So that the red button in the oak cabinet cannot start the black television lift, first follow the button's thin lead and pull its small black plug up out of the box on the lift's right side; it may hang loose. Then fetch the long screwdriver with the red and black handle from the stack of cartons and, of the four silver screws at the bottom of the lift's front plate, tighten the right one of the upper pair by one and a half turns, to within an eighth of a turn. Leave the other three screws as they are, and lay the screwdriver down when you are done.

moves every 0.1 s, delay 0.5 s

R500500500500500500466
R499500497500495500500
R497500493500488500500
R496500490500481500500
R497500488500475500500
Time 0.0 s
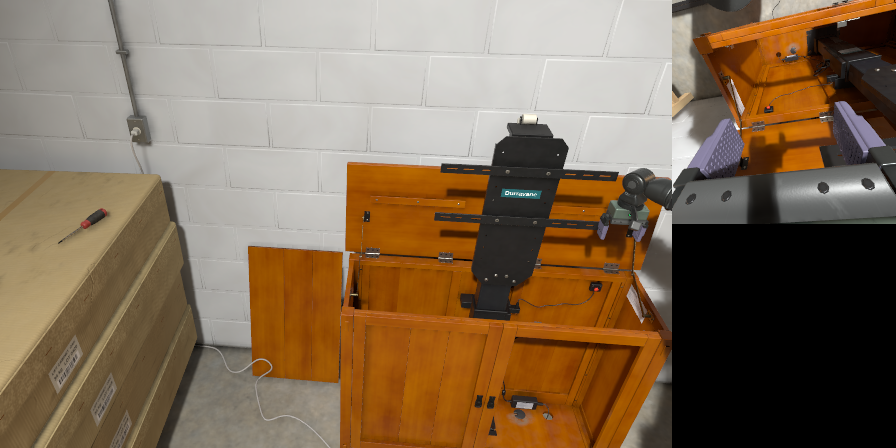C534 R715730570500600500401500511094e729681549

R505500493500472500500
R516500503500472500500
R529500514500473500500
R539500522500474500500
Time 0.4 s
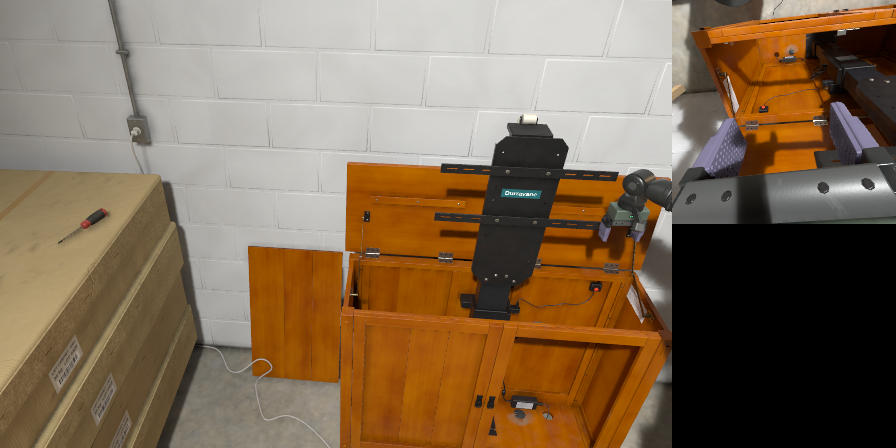C534 R714730568500600500400500502087e728681548

R541500528500474500500
R536500532500473499500
R521500537500472499500
R504500542500472499500
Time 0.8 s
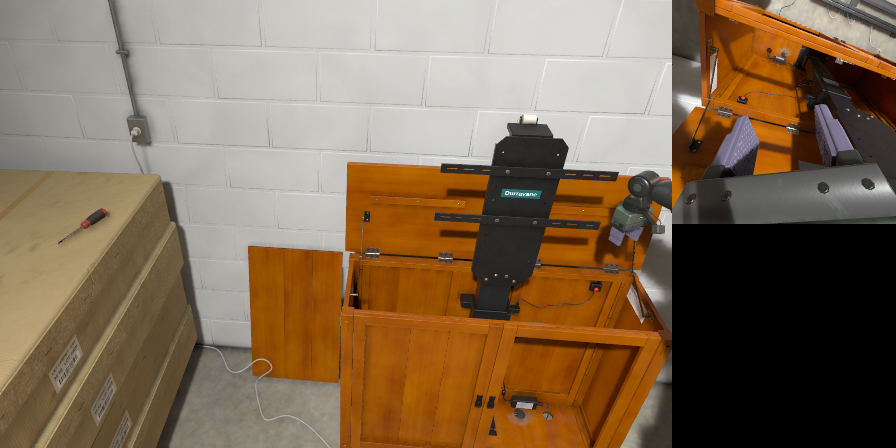C534 R718730567500600500410500457060e731681545

R494500540501475499500
R491500532501481500500
R493500519500489500500
hold
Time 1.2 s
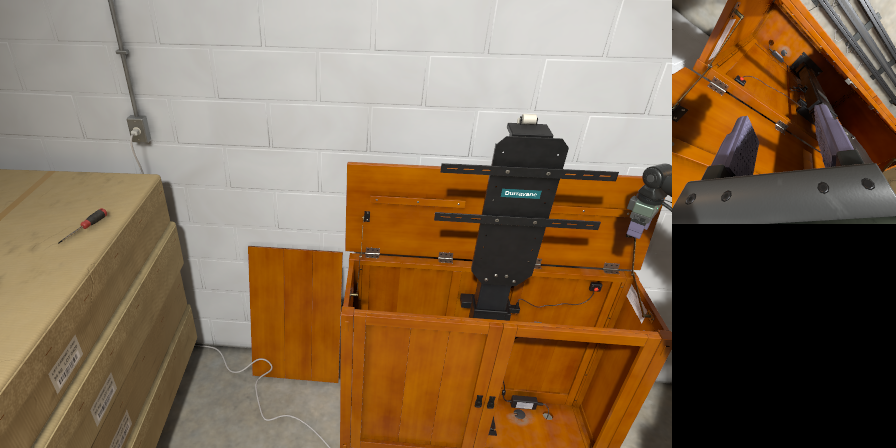C534 R734730579500600500434499424060e743681555

R499500501501499500500
hold
hold
R500501500
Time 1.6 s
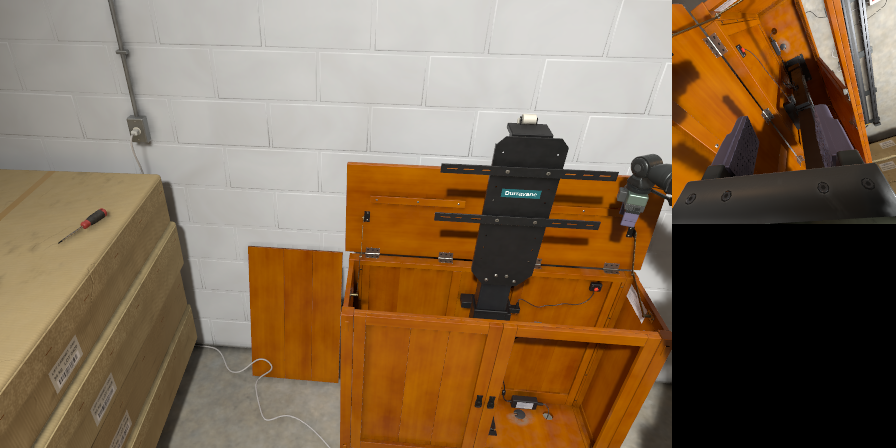C534 R732730595500600500463500407060e741681570

R500503500
R500507500e500507500
R500511500e500511500
R500514500e500514500
R500517500e500517500
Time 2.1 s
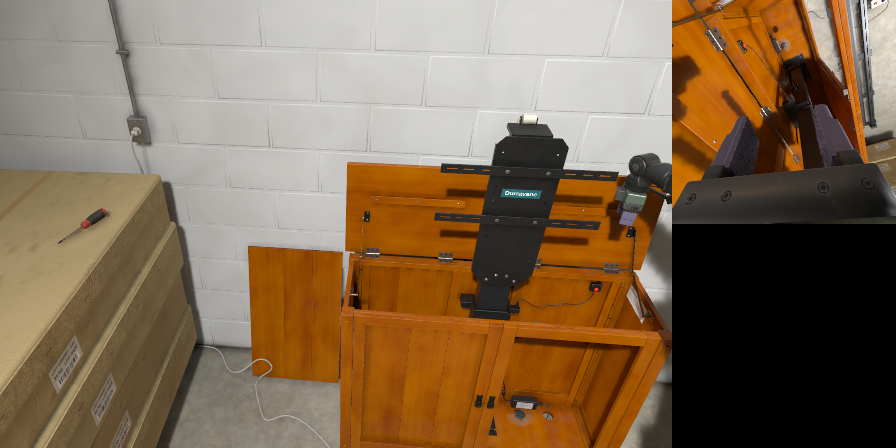C534 R732730596500600500465500406060e741681572

R500520500e500520500
R500523500e500521500
R500526500e500522500
R500528500e500521500
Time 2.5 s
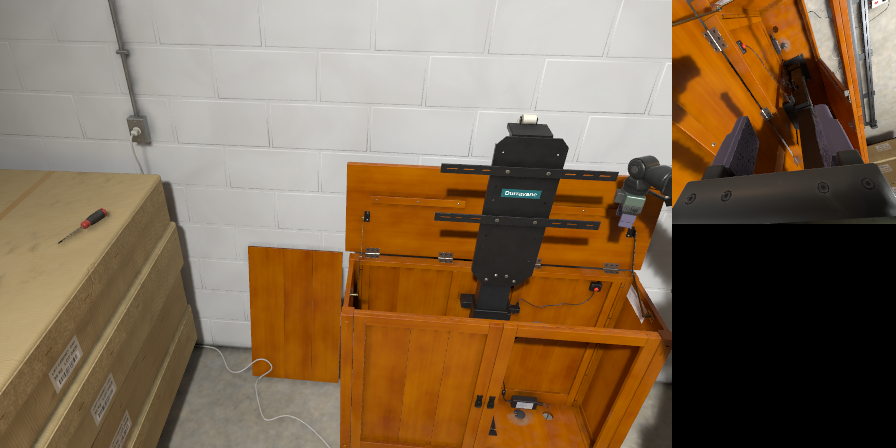C534 R732733596500600500465500406060e741684572

R500527500e500521500
R500528500e500521500
R500528500e500521500
R500528500e500521500
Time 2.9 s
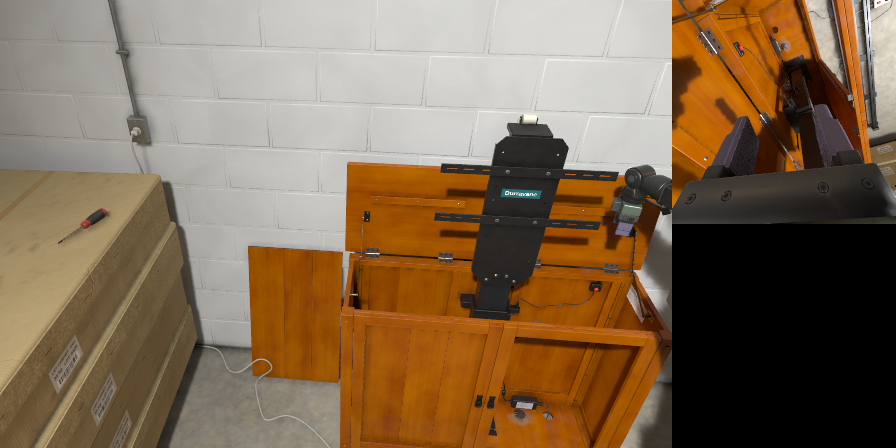C534 R732741596500600500465500406060e741692572

R500529500e500521500
R500529500e500521500
R500529500e500521500
R500529500e500521500
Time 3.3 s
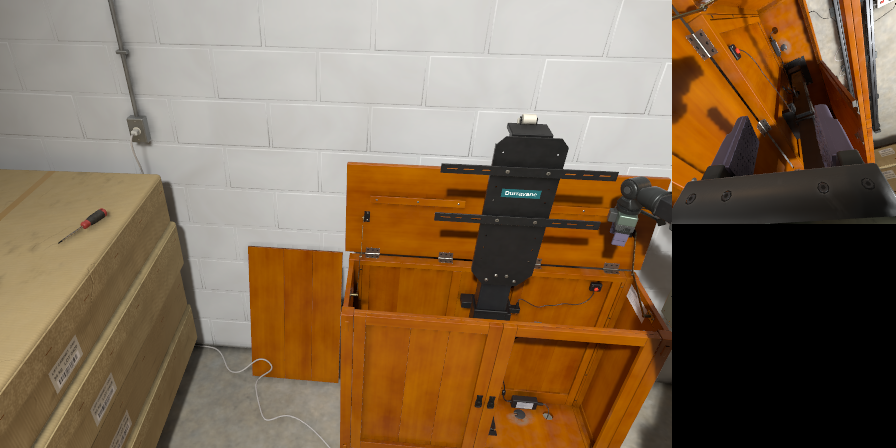C534 R732751596500600500465500406060e741702572

R500529500e500521500
R500529500e500521500
R500528500e500521500
R500528500e500521500
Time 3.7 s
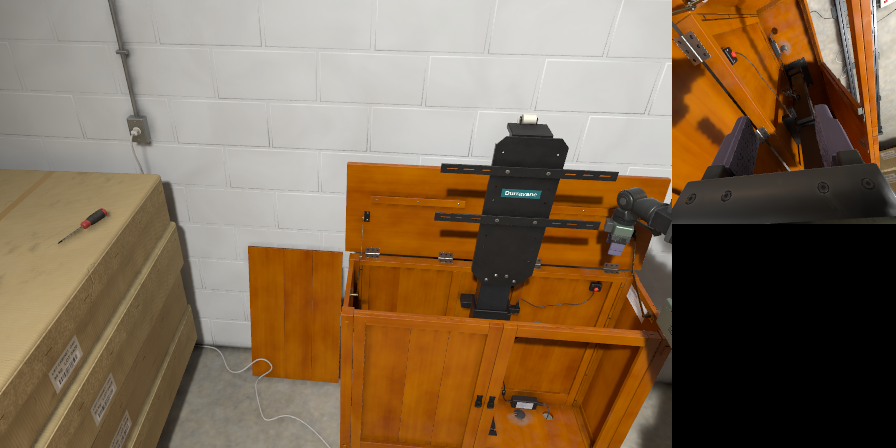C534 R732761596500600500465500406060e741712572

R500528500e500521500
R500528500e500521500
R500529500e500521500
R500529500e500521500
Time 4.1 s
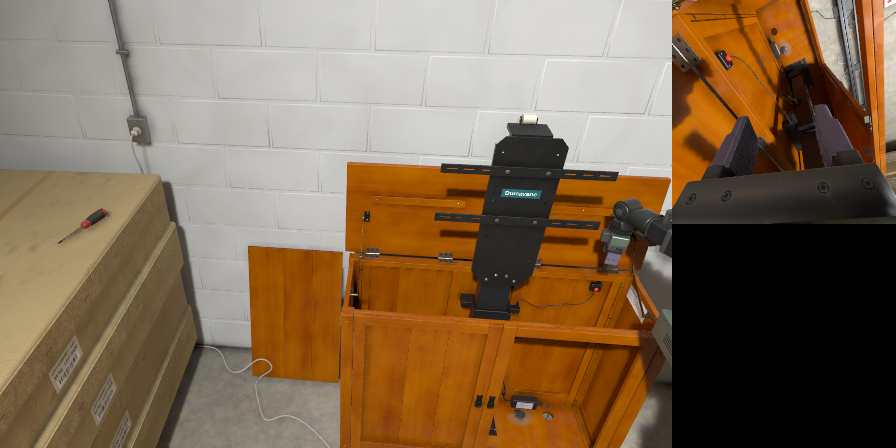C534 R732771596500600500465500406060e741722572

R500529500e500521500
R500528500e500521500
R500528500e500521500
R500529500e500521500
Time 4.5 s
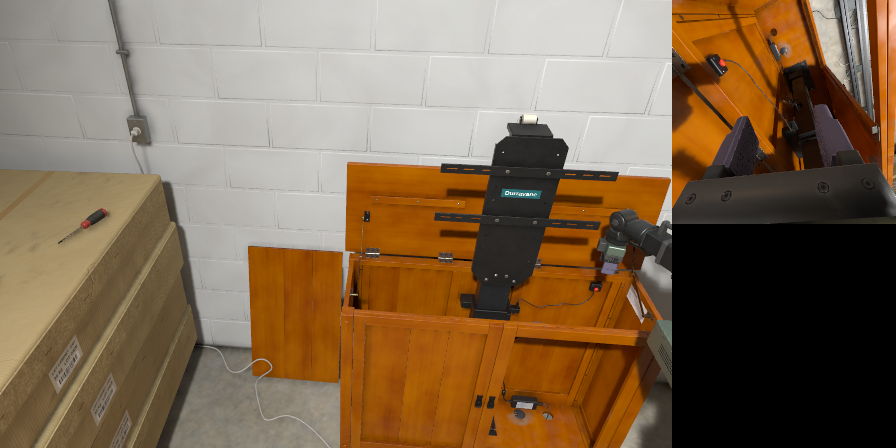C534 R732781596500600500465500406060e741732572

R500528500e500521500
R500528500e500521500
R500528500e500521500
R500528500e500521500
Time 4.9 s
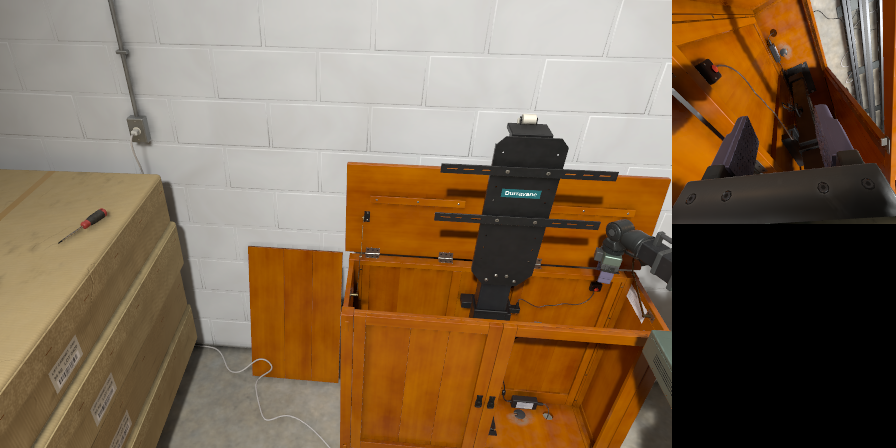C534 R732791596500600500465500406060e741742572

R500528500e500521500
R500528500e500521500
R500528500e500521500
R500527500e500521500
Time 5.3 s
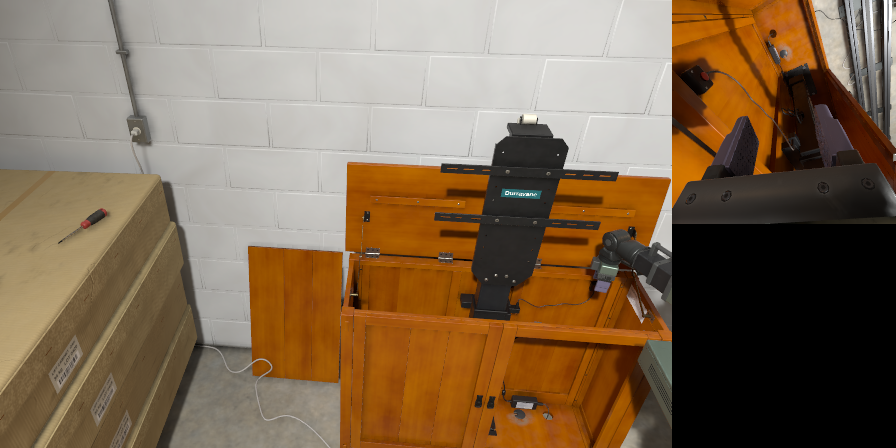C534 R732800596500600500465500406060e741752572

R500524500e500521500
R500521500e500521500
R500515500e500515500
R500509500e500509500
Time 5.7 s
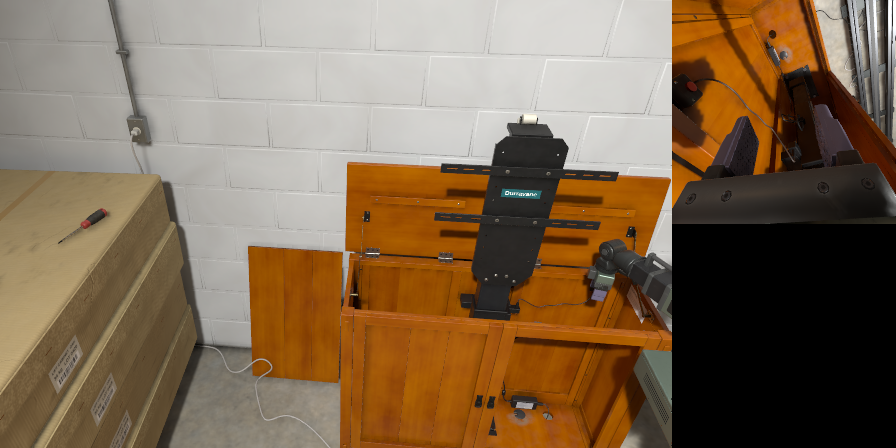C534 R732811596500600500465500406060e741762572

R500504500e500504500
R500502500
hold
hold
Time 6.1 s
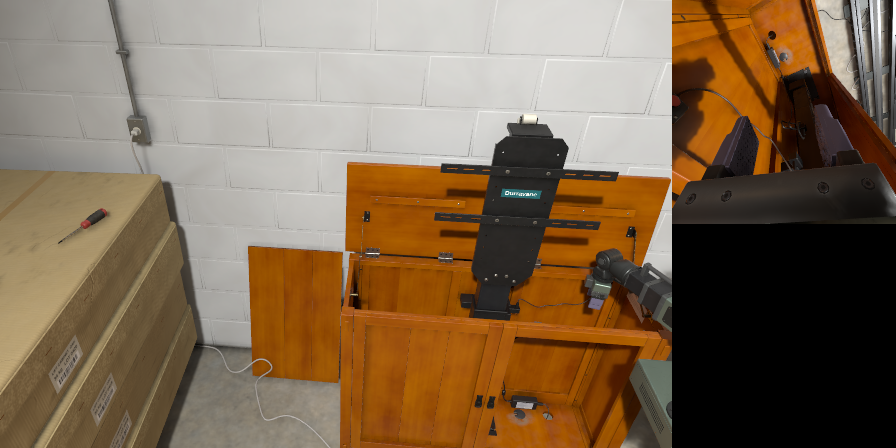C534 R732821596500600500465500406060e741772572

R498500501500500500470
R489500505500498500500
R478500510501495501500
R468500514502493502500
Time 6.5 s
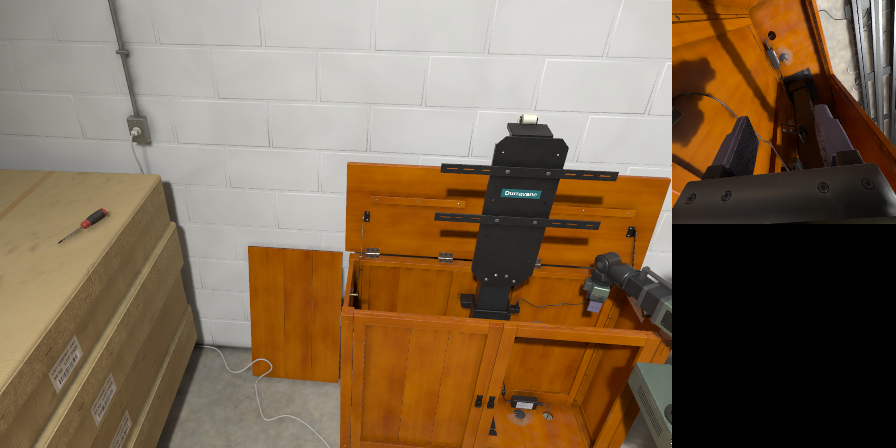C534 R732824596500600500465500406060e741775572

R462500517502492503500
R459500519502491503500
R458499519502491502500
R458499519502492502500
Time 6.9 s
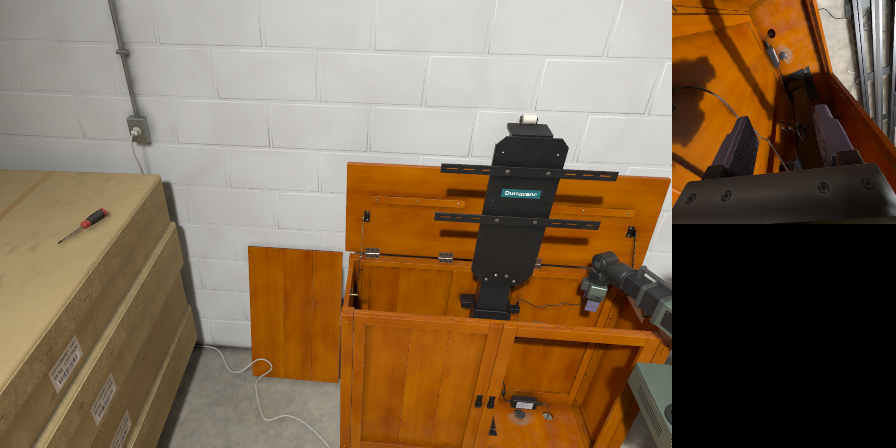C534 R728824597500600501467500405060e739775573

R458500519502493503500
R459500519502494502500
R459500519501494502500
R459499520
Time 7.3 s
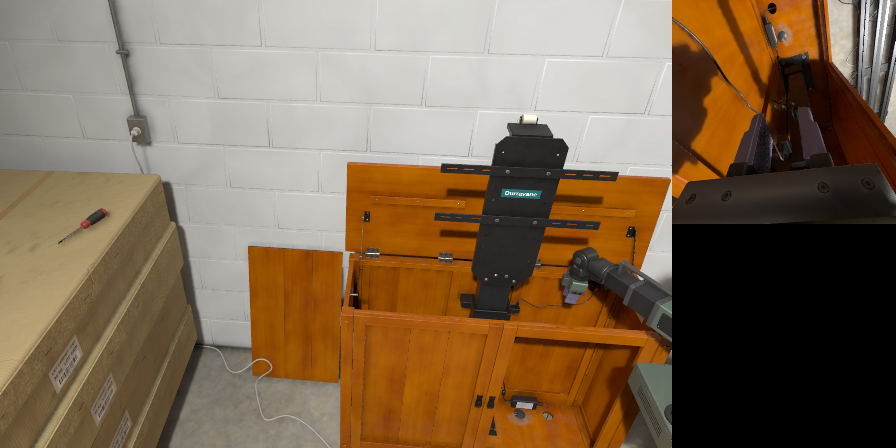C534 R714824604496600503478502402030e726775580

R461500519
R469500516501500500500
R478500511
R488499506
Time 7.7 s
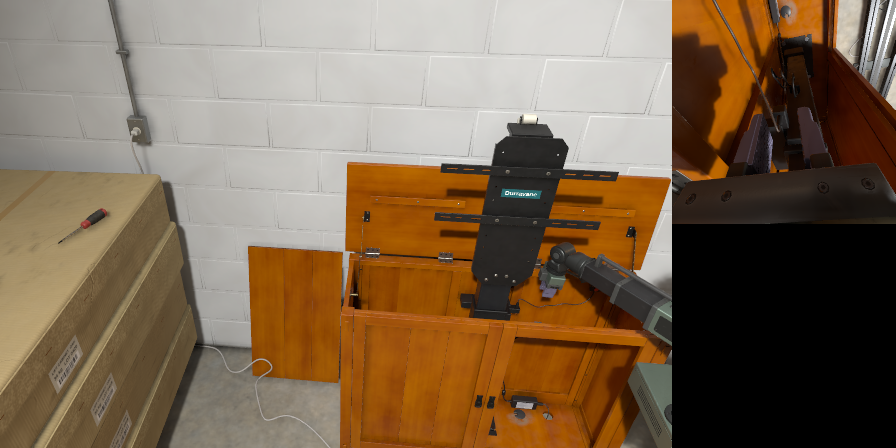C534 R695823612494600505489504401030e711775588

hold
hold
hold
R501500499500499501500
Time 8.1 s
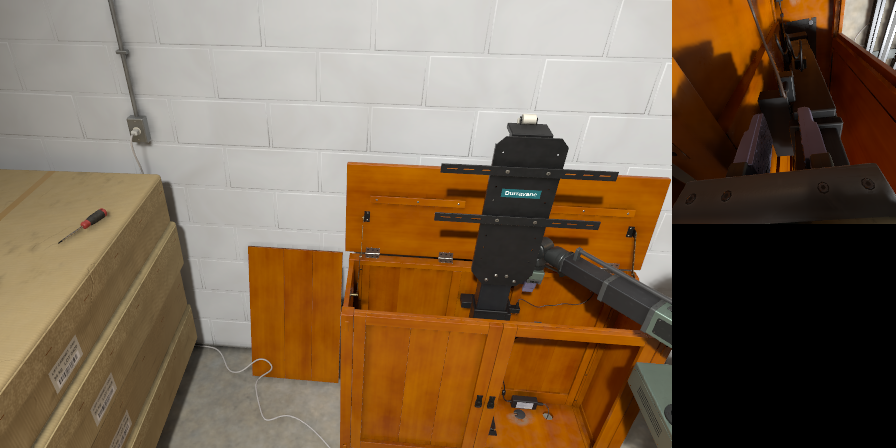C534 R677823621493600506492505400030e696775597

R501500498
hold
hold
hold
R500502500
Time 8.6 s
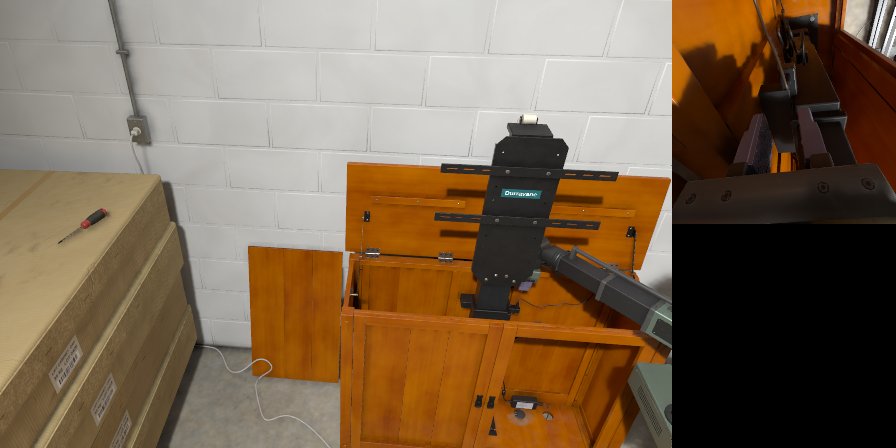C534 R676823622493600506492505400030e693775598

R500508500e500508500
R500515500e500515500
R500522500e500519500
R500527500e499522500
R500529500e499522500
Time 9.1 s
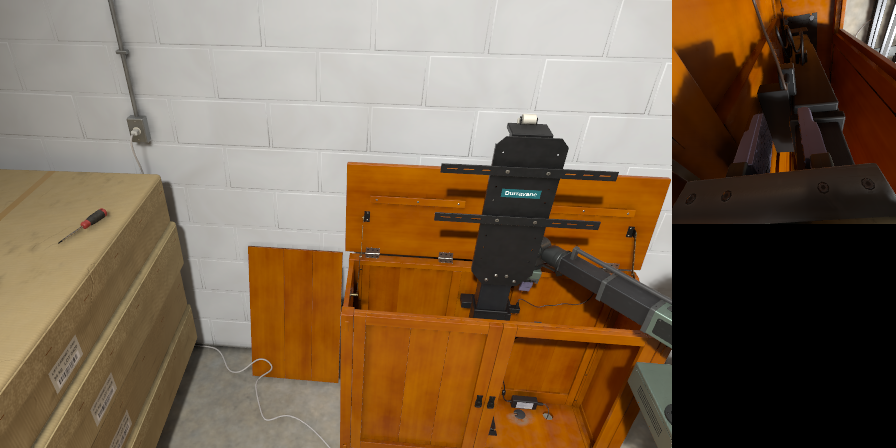C534 R676823621492599506493505400030e694775598

R500528500e500522500
R500528500e500521500
R500528500e500521500
R500526500e500521500
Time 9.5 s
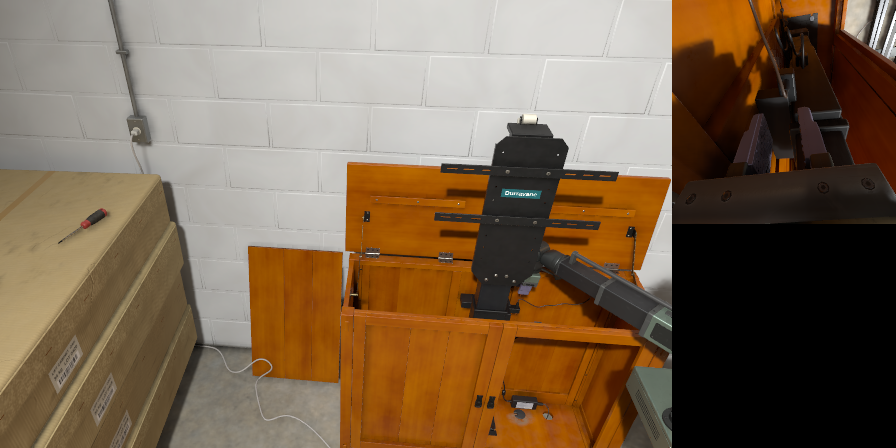C534 R676829621492599506493505400030e694781598

R500521500e501521499
R500513500e500513499
hold
hold
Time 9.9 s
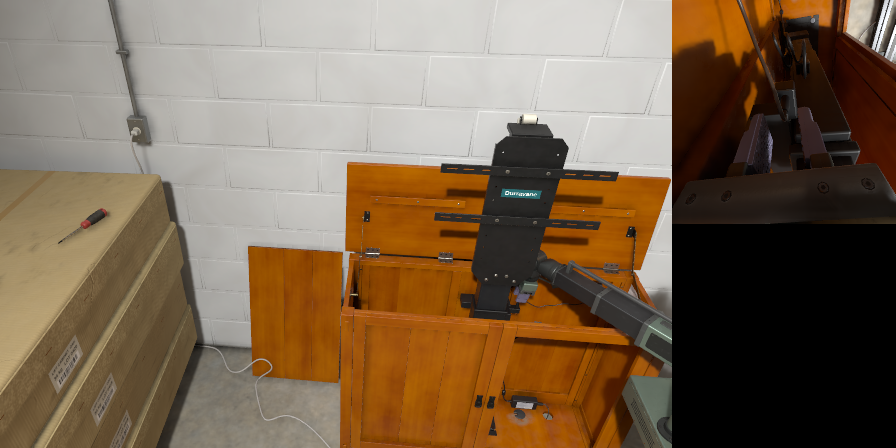C534 R676839621492600505493505400030e694791598

hold
hold
R500500500500500500470
hold
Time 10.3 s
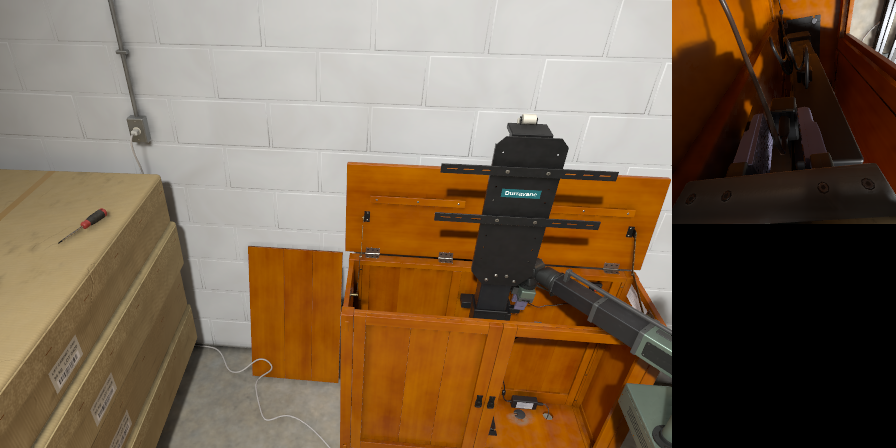C534 R676847621492599506493505400030e694799598

hold
hold
hold
hold
hold
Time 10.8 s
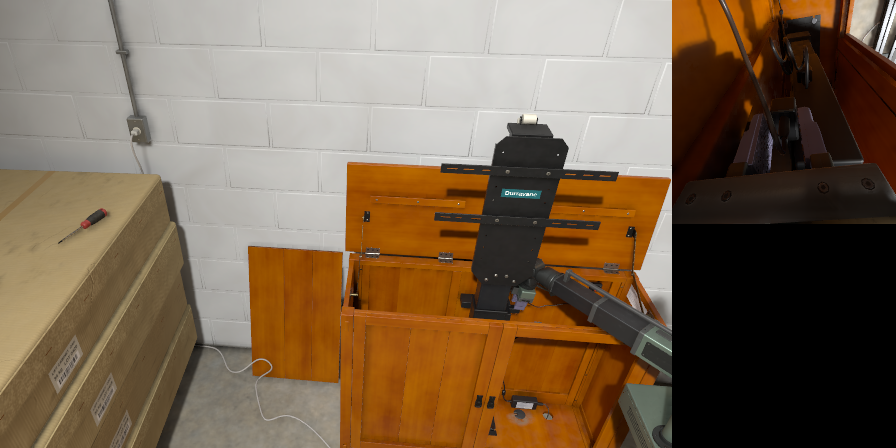C534 R676847621492599506493505400030e694799598

hold
R500499500
R500494500e500494500
R500486500e500486500
R500479500e500481500
R500480500e500480500
R500485500e500485500
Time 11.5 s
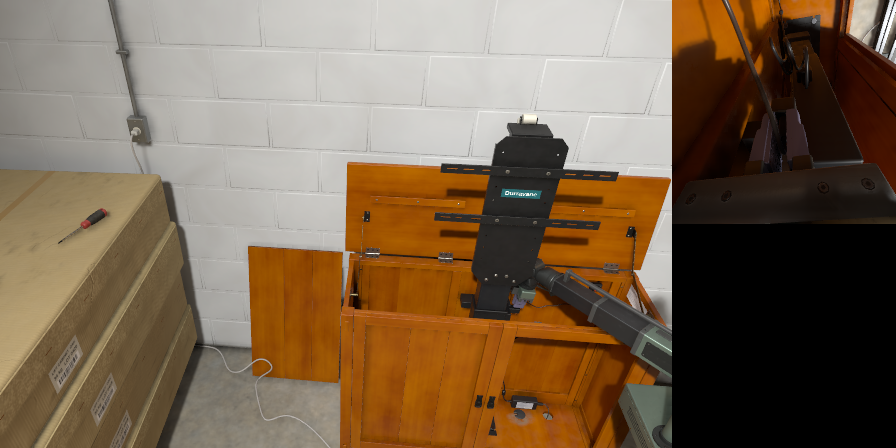C534 R676847621492599506493505400010e694799598

hold
hold
R502501499
R512500494
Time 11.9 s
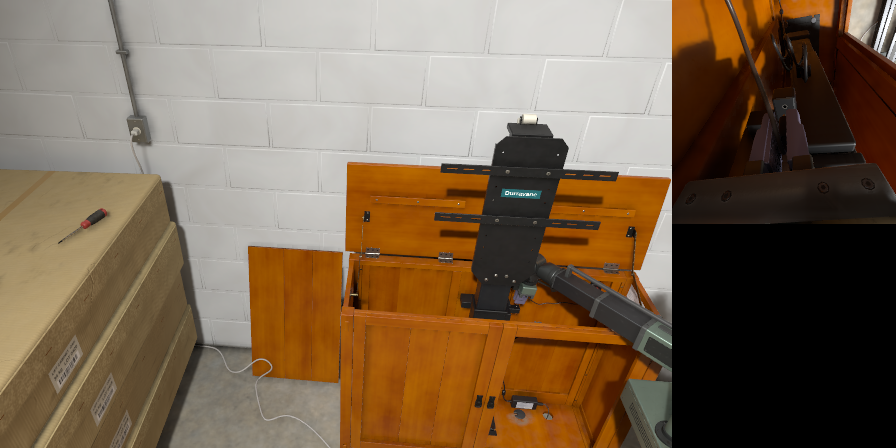C534 R676841621492599506493505400010e694794598

R524500489
R536500484500501500500
R545500481499502499500
R549500482499504498500
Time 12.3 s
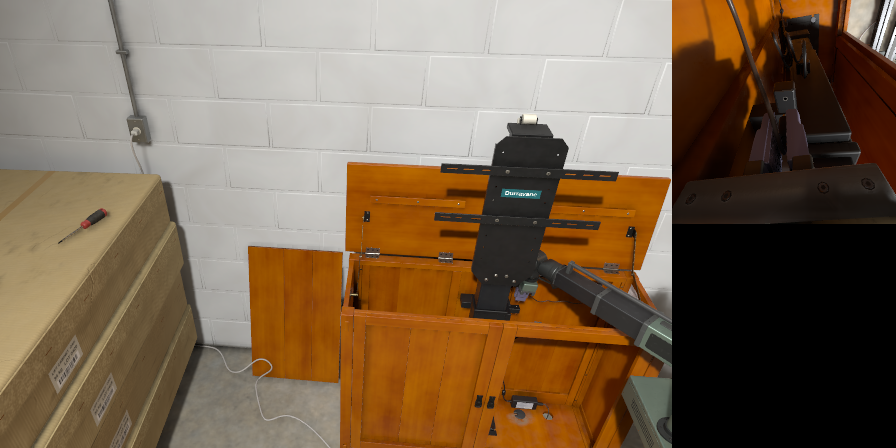C534 R676838621492599506493505400010e694790598

R550501484498506498500
R551501485498507497500
R551500486498507496500
R551500486497508496500
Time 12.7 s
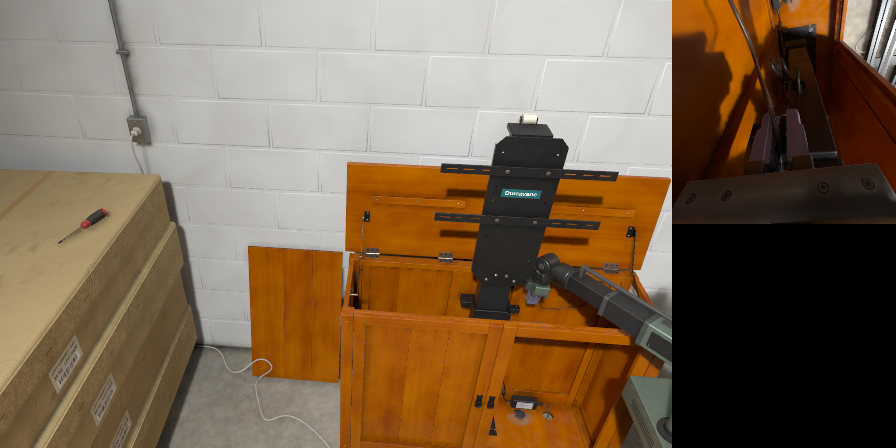C534 R688838615491599506492505400010e703790593

R549500487497508497500
R540500489498506497500
R528500493499504498540
R514500497499503499540
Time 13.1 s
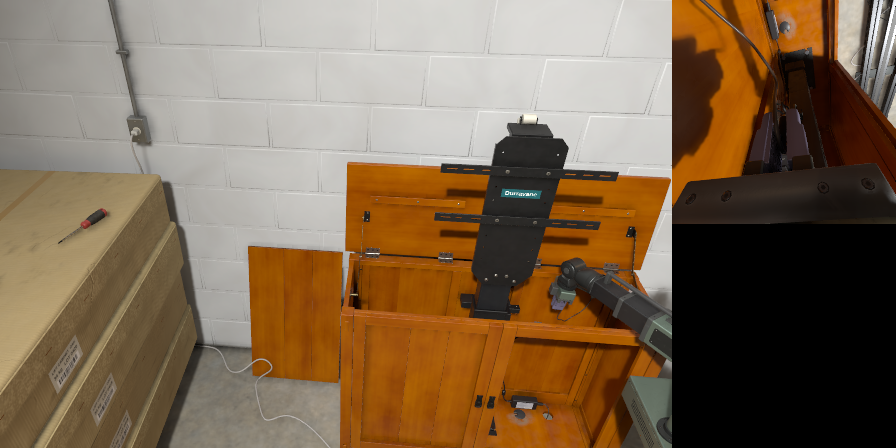C534 R708839609494600504484503401010e722790585

R504500499499501499540
R500500500500500499540
R500500500500500499532
R500500500500500500500
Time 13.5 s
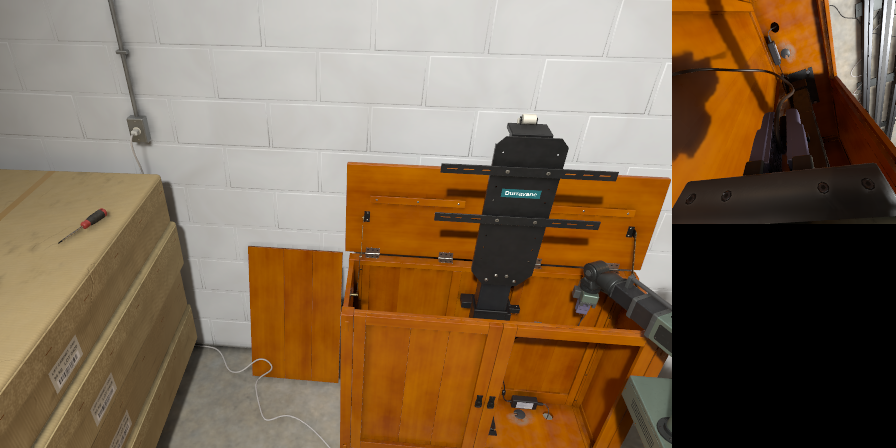C534 R728839603498600501474501403010e738790580

hold
hold
hold
hold
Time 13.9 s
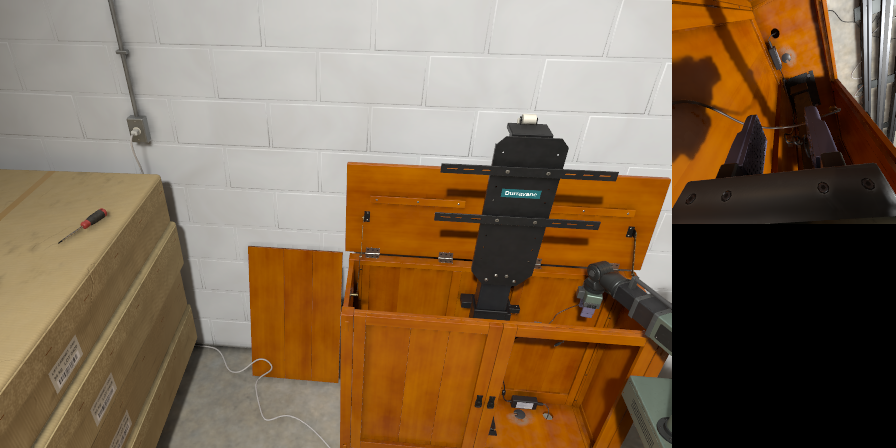C534 R732839602500600500472500404049e740790579

hold
R500499500
R500495500e500495500
R500489500e500489500
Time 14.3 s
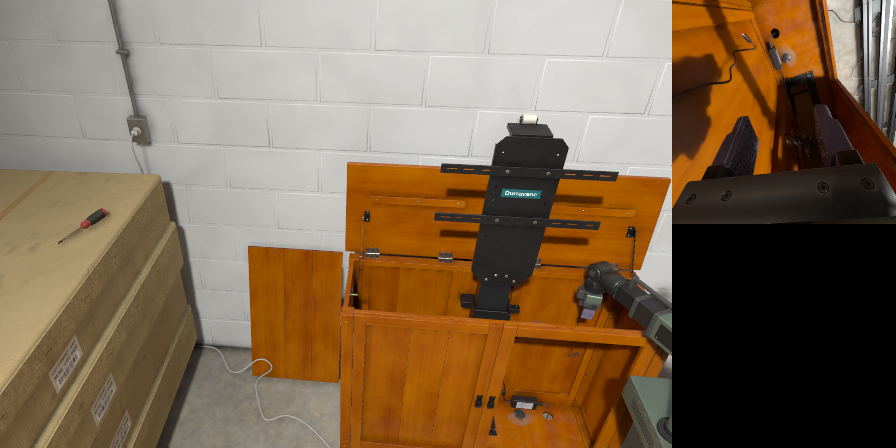C534 R732839602500600500472500404060e740790579

R500482500e500483500
R500476500e500479500
R500472500e500478500
R500472500e500478500
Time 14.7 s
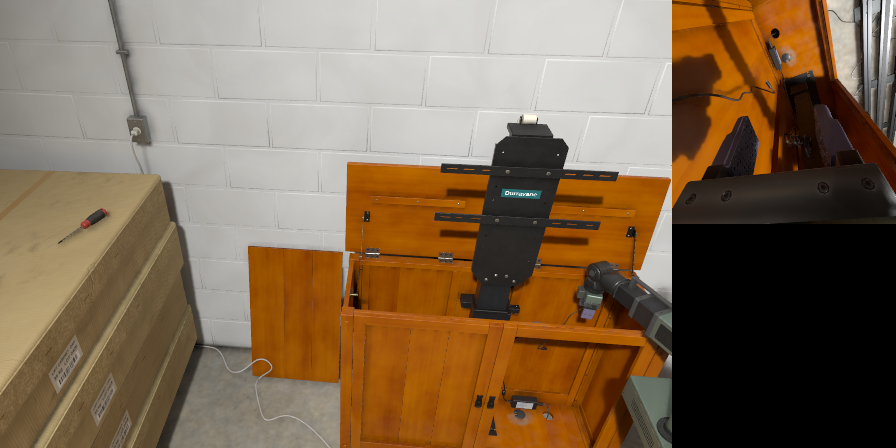C534 R732838602500600500472500404060e740790579

R500472500e500479500
R500471500e500479500
R500472500e500479500
R500472500e500479500
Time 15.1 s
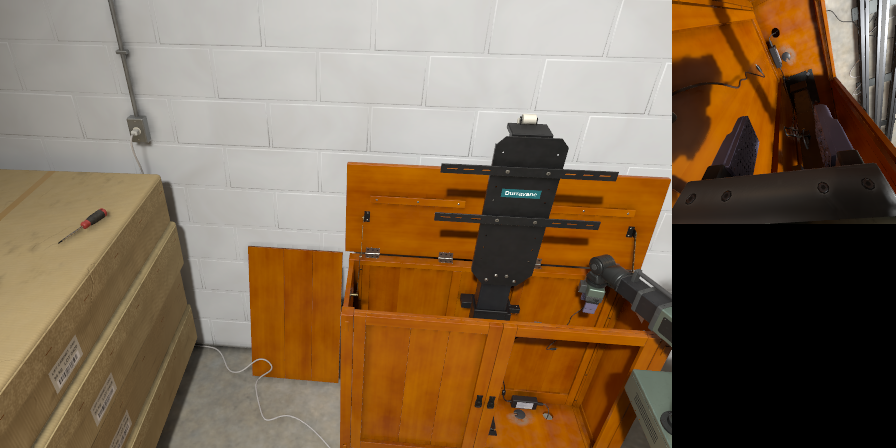C534 R732830602500600500472500404060e740783579

R500472500e500479500
R500472500e500479500
R500473500e500479500
R500473500e500479500
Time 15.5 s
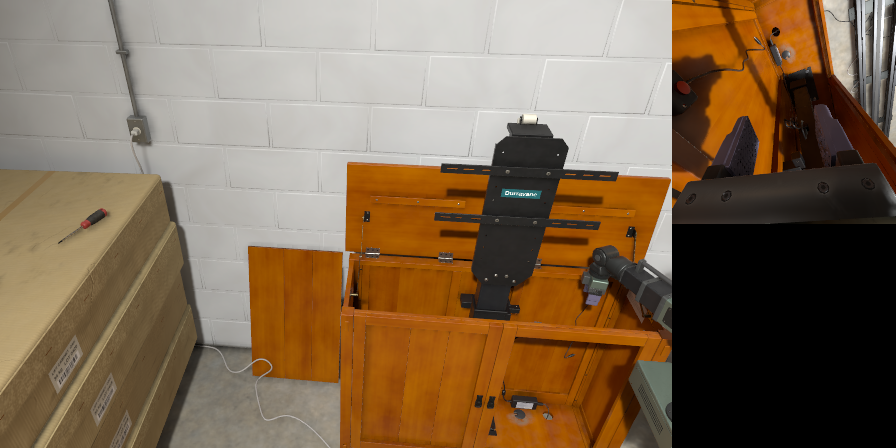C534 R732820602500600500472500404060e740773579

R500476500e500479500
R500482500e500482500
R500491500e500491500
hold
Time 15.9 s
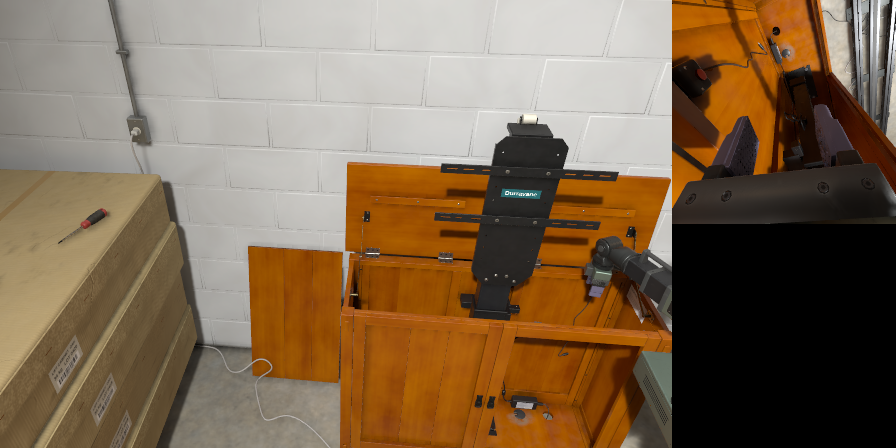C534 R732810602500600500472500404060e740763579

hold
hold
R494500486500499500500
R487500471500498500500
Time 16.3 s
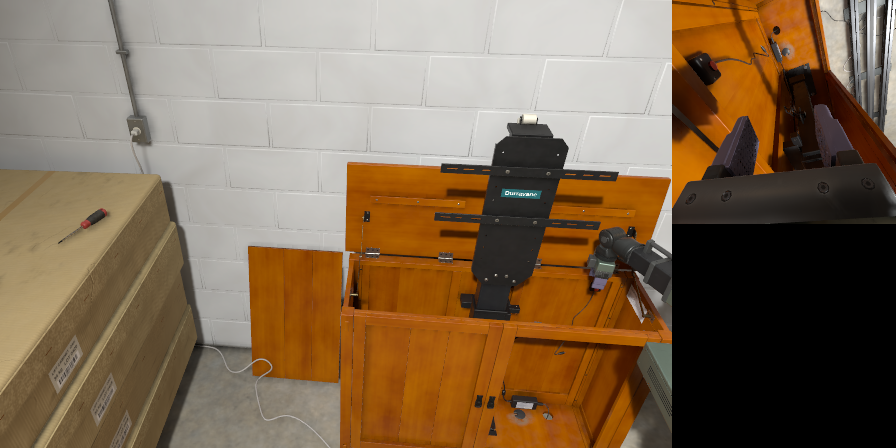C534 R732802602500600500472500404060e740753579

R482500457500498500500
R479500450500497500500
R472500450500496500500
R464500456499496500500
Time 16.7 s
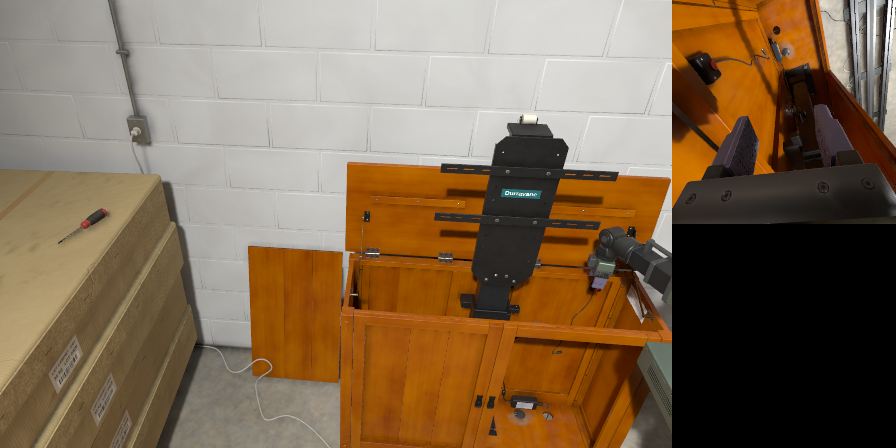C534 R732802602500600500472500404060e740753579

R454500466499496500500
R447500475500495500500
R443500482500496501500
R442500485499496501500
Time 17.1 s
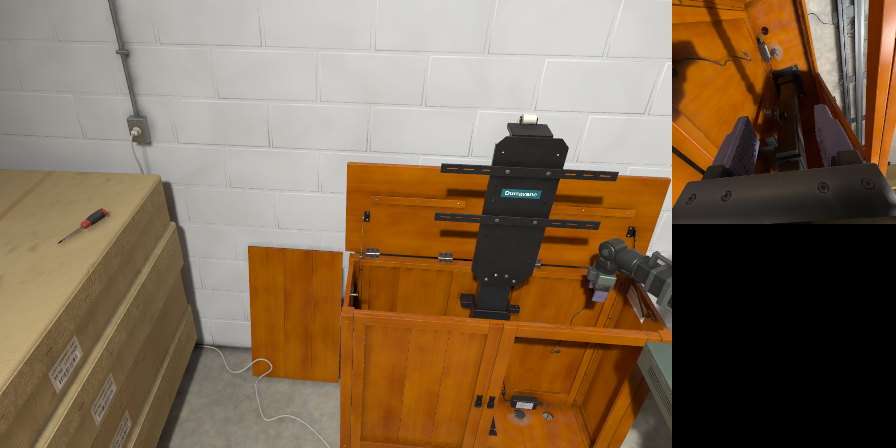C534 R723802582500600501476501403060e735753563

R442500484499496501500
R442500483499496501500
R443500480500496501500
R444500478500497500500
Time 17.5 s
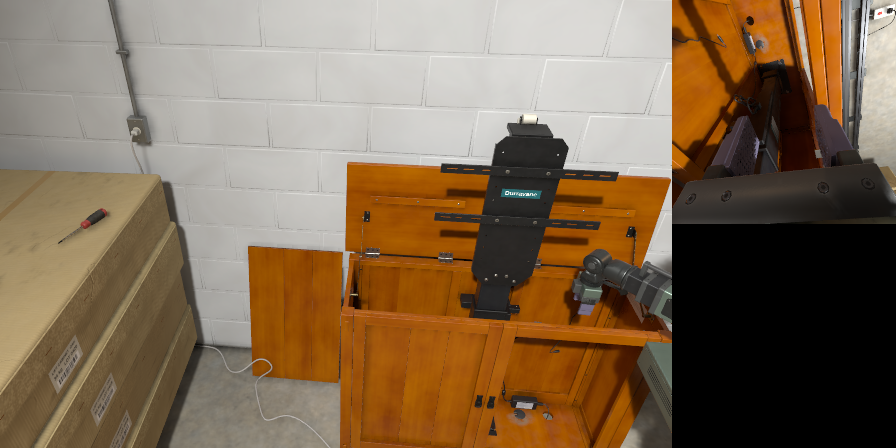C534 R703802568501600501482501402060e721753549

R446500474499497500500
R449500473499497501500
R459500476500497501500
R471500482
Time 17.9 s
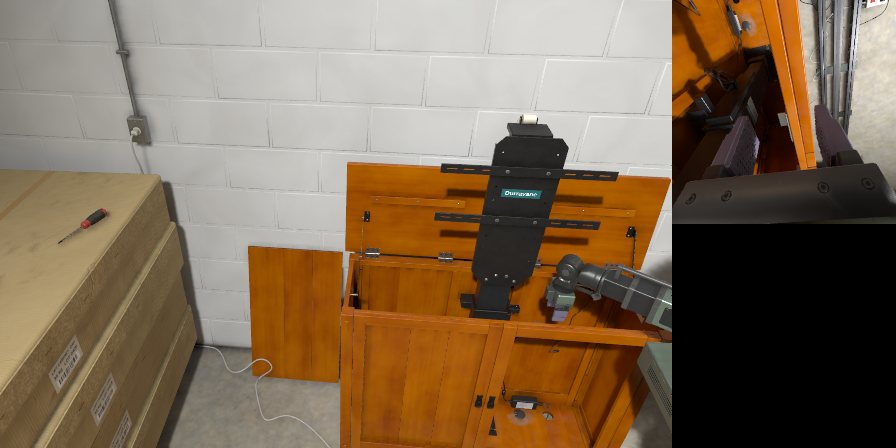C534 R678802561500600500488500401060e699753546

R485500491499499501500
R495500498
R499500500
hold
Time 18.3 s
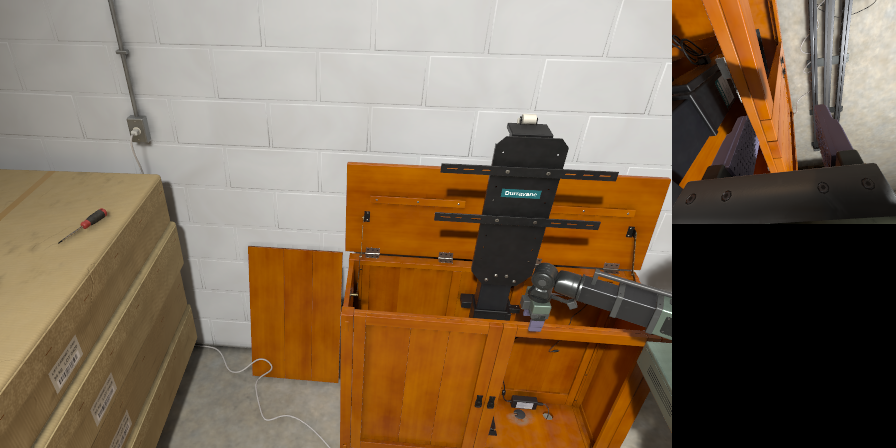C534 R657802551501600500492500400060e678753538

hold
B500502500
B500505500
B500510500
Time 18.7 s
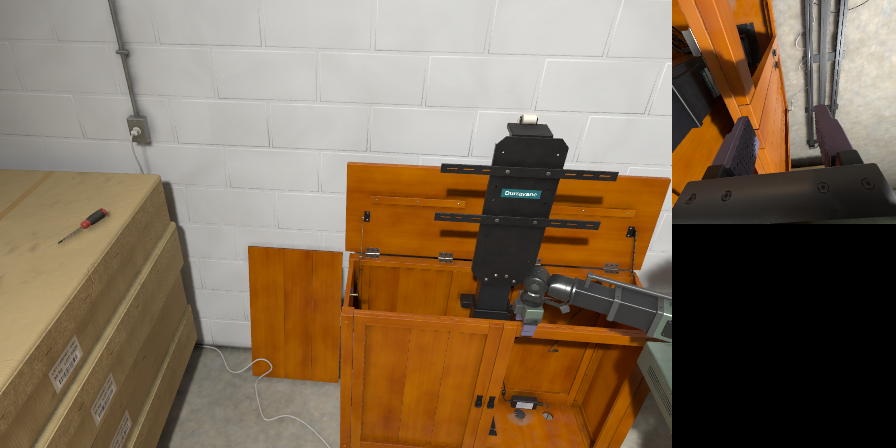C534 R650802546500600500494500400060e672753534

B500514500
B500517500
B500521500
B500525500
B500528500
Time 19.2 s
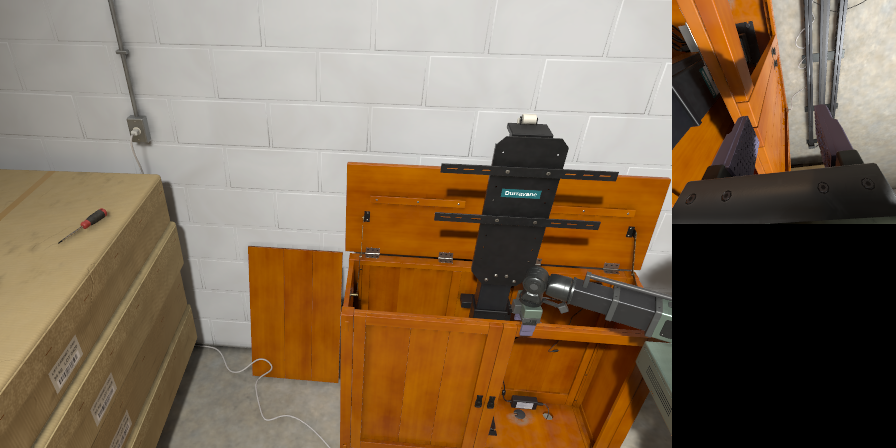C534 R648802546500600500494500400060e671753534

B500532500
B500535500
B500539500
B500542500
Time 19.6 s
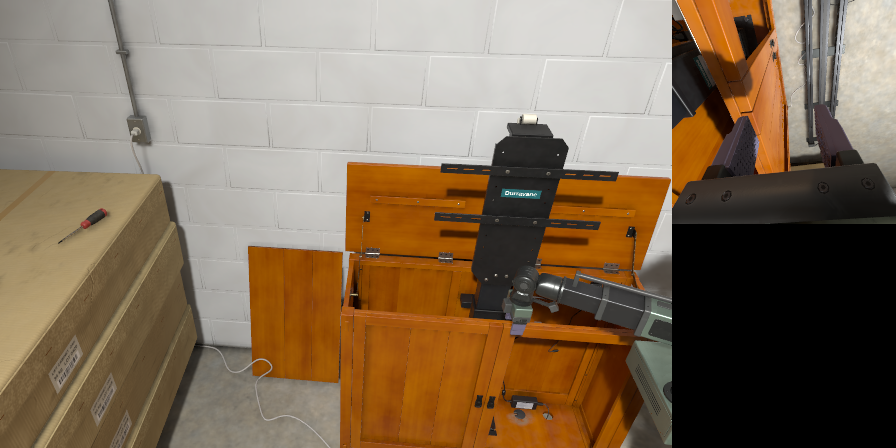C534 R640802547500600500494500400060e663753535

B500545499
B500548499
B500551500
B500554500
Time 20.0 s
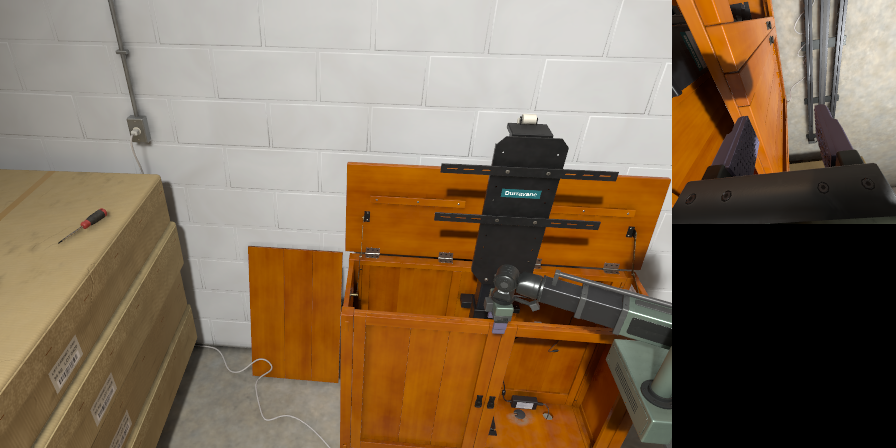C534 R627802548500600500494500400060e649753537

B500557500
B500559500
B500561500
B500563500
